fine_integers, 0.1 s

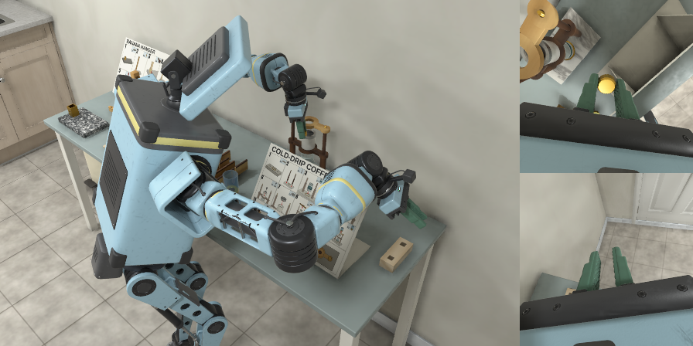R 551 -531 351, 56 -53 -64, -69 -72 0, 19. L 510 21 312, 15 -12 -98, -60 -80 1, 25. Base. Camera -181 -1178 1207, 32 72 -61, 91 -42 -3
55055,-53150,35103,24006,-9650,11312,1918,51028,2100,31185,29083,-9658,2730,2506,0,0,0

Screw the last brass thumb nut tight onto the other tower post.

55040,-53166,35099,24010,-9653,11312,1918,55818,3892,31548,29685,-9141,1636,0,-3,2,4
